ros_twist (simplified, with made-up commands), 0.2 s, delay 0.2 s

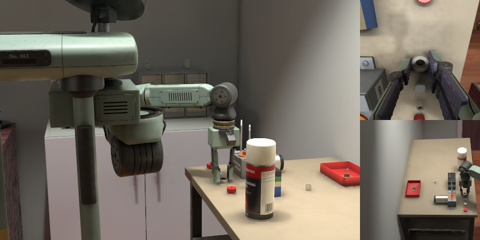R 506 180 22, 0 0 -100, -100 -1 0, 26. Base. Camera 93 -1206 486, 20 96 -20, 98 -20 -1

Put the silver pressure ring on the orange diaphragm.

twist: {linear: {x: 0.000, y: 0.000, z: 0.070}, angular: {x: 0.00, y: 0.00, z: 0.00}}
gripper: {position: 0.001}
cmd_vel: {linear: {x: 0.000, y: 0.000}, angular: {z: 0.00}}
